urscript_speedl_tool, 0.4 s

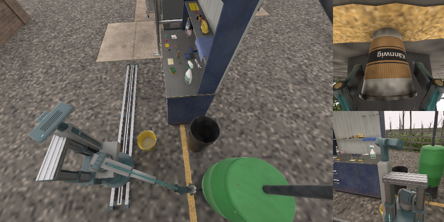R 305 1998 -44, 69 72 5, -7 0 100, 96. Base. Camera 2069, -2 86 51, 100 2 0

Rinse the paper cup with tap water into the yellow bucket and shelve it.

speedl(in_tool([0.000, 0.000, 0.001, 0.00, 0.00, 0.00]), a=5)
rq_move(64)
set_base([0.000, 0.000, 0.000])
